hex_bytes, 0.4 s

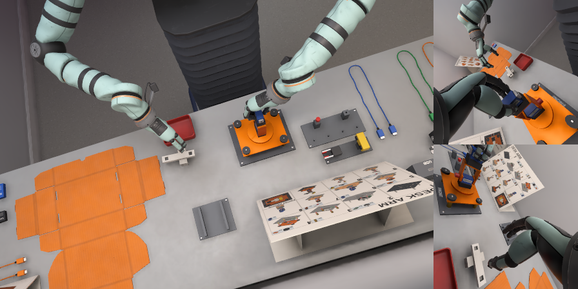R -275 956 364, 0 100 1, 73 1 -69, 58, tips 13 4 105, 20 75 105, 5 75 105. L -20 927 419, 0 100 -2, 97 1 23, 20, tips 13 -23 105, 20 -55 105, 6 -55 105. Base. Camera 1124, -14 93 33, 99 15 0

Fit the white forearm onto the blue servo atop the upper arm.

78B801B837F9812DBD4358008008008008008008008008008008037F7800800800ABB7FF8208008007DF8017FF7DD801800800800
